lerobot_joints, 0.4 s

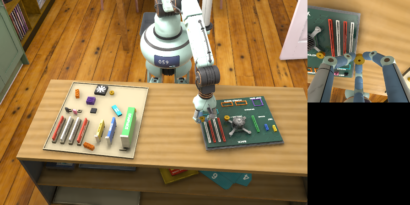R joints -17 47 70 -2 59 121, 595 184 114, 0 -1 -100, -23 -97 1, 19, tips 0 -16 147, 16 9 146, -15 9 147. Torso joints 320. Base. Camera 1474 85 1176, -67 -9 -74, -8 100 -4
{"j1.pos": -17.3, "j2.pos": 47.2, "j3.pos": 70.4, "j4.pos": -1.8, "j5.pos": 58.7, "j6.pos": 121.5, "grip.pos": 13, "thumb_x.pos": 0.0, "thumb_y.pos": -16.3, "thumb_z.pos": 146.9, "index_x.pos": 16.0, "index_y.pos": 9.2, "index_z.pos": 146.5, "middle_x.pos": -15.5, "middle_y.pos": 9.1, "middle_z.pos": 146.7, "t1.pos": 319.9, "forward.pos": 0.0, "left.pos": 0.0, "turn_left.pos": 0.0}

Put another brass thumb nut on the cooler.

{"j1.pos": -24.8, "j2.pos": 57.1, "j3.pos": 52.8, "j4.pos": -1.9, "j5.pos": 66.3, "j6.pos": 128.8, "grip.pos": 3, "thumb_x.pos": 0.0, "thumb_y.pos": -8.8, "thumb_z.pos": 143.9, "index_x.pos": 6.9, "index_y.pos": 4.2, "index_z.pos": 142.4, "middle_x.pos": -6.4, "middle_y.pos": 4.6, "middle_z.pos": 142.7, "t1.pos": 319.9, "forward.pos": 0.0, "left.pos": 0.0, "turn_left.pos": 0.0}
